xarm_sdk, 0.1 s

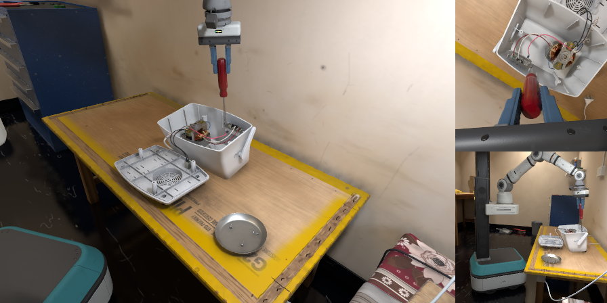R 503 -520 325, 12 -7 -99, -16 98 -8, 25. Base. Camera -262 -711 528, 83 18 -52, 23 -97 4
arm.set_servo_cartesian([502.8, -520.0, 324.9, -175.1, 6.1, -170.4])
arm.set_gripper_position(197)
base.move(0.0, 0.0, 0.0)

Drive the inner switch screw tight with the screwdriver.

arm.set_servo_cartesian([503.5, -517.3, 319.7, -179.0, 7.3, -201.3])
arm.set_gripper_position(3)
base.move(0.2, 0.0, 0.0)
